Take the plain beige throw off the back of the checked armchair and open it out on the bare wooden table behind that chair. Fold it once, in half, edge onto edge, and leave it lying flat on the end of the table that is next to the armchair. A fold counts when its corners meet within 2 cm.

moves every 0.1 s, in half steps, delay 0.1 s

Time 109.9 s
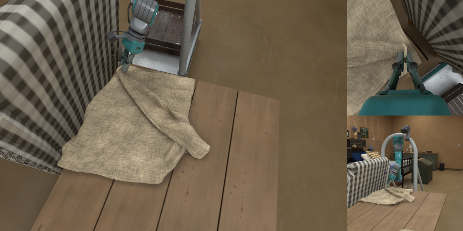C563 R455648384458585467439501579005

R497506512
R491500511500500500522
R489498513
R489500515500500500516
R487500515
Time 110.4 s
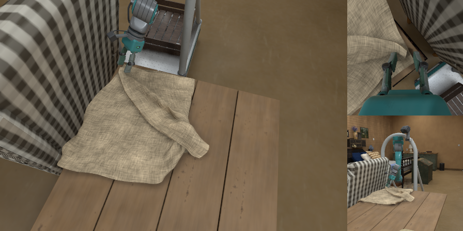C563 R454650388458585468439500579042

R487498515
R485498519
R482498523
R480498527
R480496527
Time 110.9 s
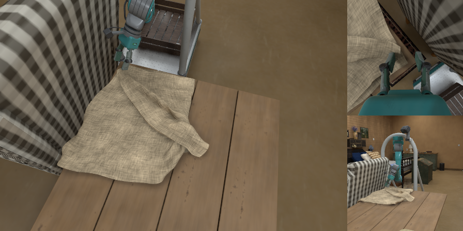C563 R450650393458585468439500579050

R487486519
R495474508500500500508
R509464491498500502500
R520458477498500502520
R526456468498498502500
